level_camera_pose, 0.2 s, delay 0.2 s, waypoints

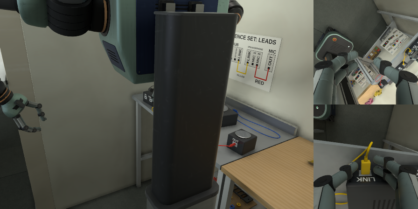R 31 557 1308, -3 100 6, -65 -7 76, 29, tips 0 -24 145, 12 23 146, -12 22 146. L -442 431 807, 44 81 38, 27 -52 81, 30, tips 0 24 146, 12 -23 147, -12 -23 147. Base. Camera 608, 1 39 92, 100 -3 0
R508639577497600506435493576029t500500500i500500500m500500500 L390608452544581538527448581030t500500500i500500500m500500500 B500500500

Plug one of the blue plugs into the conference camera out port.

R508639577498600505435495576029t500502500i500499500m500499500 L390608452544582538527448581029
